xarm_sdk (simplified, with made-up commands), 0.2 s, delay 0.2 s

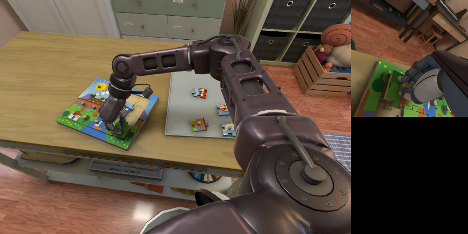R 462 -60 51, 3 1 -100, -30 95 0, 5, tips 13 30 105, 19 50 105, 6 46 105, -8 34 51, -18 34 46. Base. Head -34 55. Camera 111 -43 530, 47 -32 -82, -57 -82 0
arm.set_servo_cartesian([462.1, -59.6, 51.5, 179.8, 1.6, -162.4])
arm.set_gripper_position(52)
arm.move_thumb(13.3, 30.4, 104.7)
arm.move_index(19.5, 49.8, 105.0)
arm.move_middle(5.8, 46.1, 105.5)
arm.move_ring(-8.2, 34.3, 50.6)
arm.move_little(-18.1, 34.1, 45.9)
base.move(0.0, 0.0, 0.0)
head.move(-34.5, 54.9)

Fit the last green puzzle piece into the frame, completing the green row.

arm.set_servo_cartesian([461.9, -59.2, 37.2, 179.7, 1.6, -161.9])
arm.set_gripper_position(0)
arm.move_thumb(12.9, 34.8, 103.5)
arm.move_index(19.5, 48.8, 105.0)
arm.move_middle(5.1, 43.1, 104.2)
arm.move_ring(-8.3, 34.4, 50.5)
arm.move_little(-17.8, 34.2, 45.9)
base.move(-0.2, -0.1, 0.0)
